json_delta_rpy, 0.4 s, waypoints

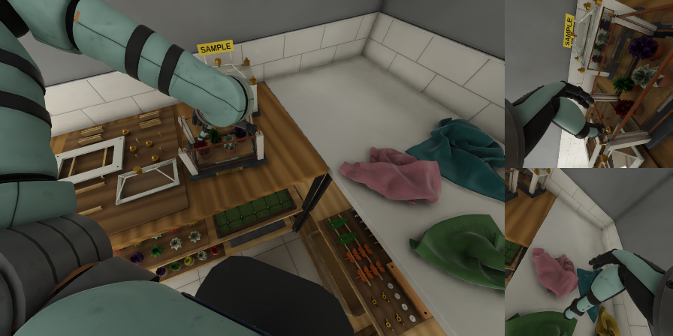R 427 -301 287, 0 0 -100, 98 20 0, 81, tips 13 -10 103, 18 89 104, 3 90 105. L 423 294 171, -22 48 -85, -81 -57 -12, 42, tips 12 -12 105, 20 -67 106, 5 -67 106. Base. Head 20 47. Camera 155 25 493, 50 24 -83, 34 -94 -6

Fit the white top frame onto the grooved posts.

{"right": {"position": {"x": 0.3, "y": 1.5, "z": 0.1}, "rotation": {"roll": -0.1, "pitch": 0.0, "yaw": 0.0}, "thumb": {"thumb_x": 0.0, "thumb_y": 0.1, "thumb_z": 0.0}, "index": {"index_x": 0.0, "index_y": -0.1, "index_z": 0.0}}, "left": {"position": {"x": -26.4, "y": 147.6, "z": -11.5}, "rotation": {"roll": -8.5, "pitch": -5.4, "yaw": 1.1}, "grip": 0.59, "thumb": {"thumb_x": 0.1, "thumb_y": 3.3, "thumb_z": -0.1}, "index": {"index_x": -0.3, "index_y": -2.6, "index_z": -0.1}, "middle": {"middle_x": 0.0, "middle_y": -2.6, "middle_z": -0.1}}, "head": {"pan": -0.1, "tilt": 0.0}}
